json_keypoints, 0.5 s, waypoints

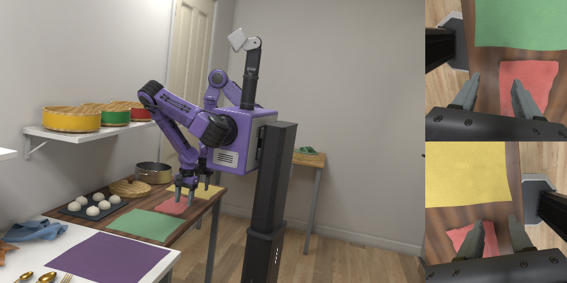R 301 -158 868, 0 0 -100, -99 -17 0, 43. L 261 77 862, 0 -1 -100, 100 0 0, 55. Base. Camera -567 1549 1457, 43 -88 -18, -88 -45 11
{"right": {"points": [300.1, -157.7, 987.7, 331.4, -152.8, 867.8, 269.8, -163.5, 867.6]}, "left": {"points": [260.4, 78.0, 982.1, 298.4, 76.7, 862.2, 223.2, 77.0, 862.0]}, "base": [0.0, 0.0, 0.000]}

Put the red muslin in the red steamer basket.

{"right": {"points": [333.4, -228.9, 997.6, 368.0, -224.0, 878.6, 306.4, -234.6, 876.7]}, "left": {"points": [285.5, 50.6, 987.1, 323.7, 33.5, 867.2, 247.7, 67.1, 867.0]}}
